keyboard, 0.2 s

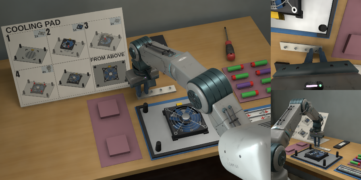R 16 1158 953, 1 100 1, -90 1 -44, 20. Base. Camera 1181, -1 77 64, 100 1 0

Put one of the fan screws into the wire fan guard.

> x20
